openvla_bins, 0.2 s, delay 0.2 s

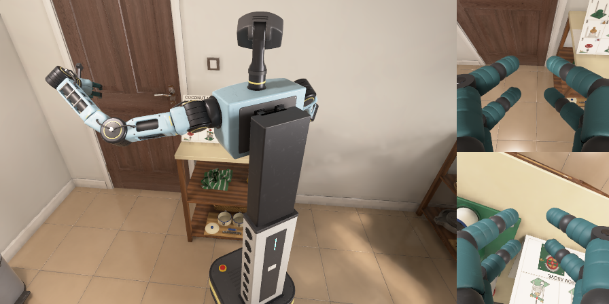R 120 -125 1490, 1 83 56, -96 16 -21, 26, tips 18 -21 131, 19 21 131, -19 21 131, -19 -21 131. L -597 -267 1175, 8 0 100, 100 4 -8, 25, tips 19 20 131, 19 -21 131, -19 -21 131, -19 20 131. Base. Camera 907, 0 -83 -56

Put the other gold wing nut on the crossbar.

128 128 128 128 128 128 58 128 128 128 128 128 128 128 128 128 128 128 128 128 128 128 128 128 128 56 128 128 128 128 128 128 128 128 128 128 128 128 103 86 140
